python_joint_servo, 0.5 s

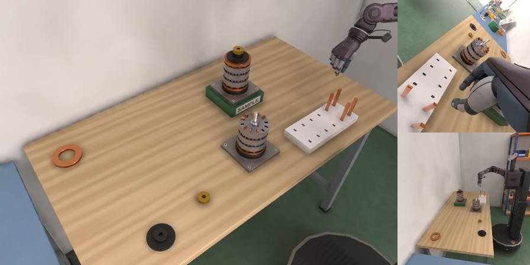R joints 102 60 -110 103 126 -57 -60, 446 -170 212, 0 0 -100, 1 100 0, 9, tips 13 24 105, 13 55 105, 5 37 62, -8 34 56, -18 32 50. Torso joints 718. Base. Camera -10 799 891, 55 -42 -72, -61 -79 0
arm.servo_j([1.783, 1.045, -1.922, 1.800, 2.197, -0.991, -1.046])
arm.gripper.move(0.009)
arm.move_thumb(0.013, 0.024, 0.105)
arm.move_index(0.013, 0.055, 0.105)
arm.move_middle(0.005, 0.037, 0.062)
arm.move_ring(-0.008, 0.034, 0.056)
arm.move_little(-0.018, 0.032, 0.050)
torso.move(0.718)
base.move(0.000, 0.000, 0.000)

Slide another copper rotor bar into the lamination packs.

arm.servo_j([1.623, 1.024, -1.932, 1.762, 2.146, -0.879, -1.127])
arm.move_thumb(0.013, 0.024, 0.104)
arm.move_index(0.012, 0.054, 0.105)
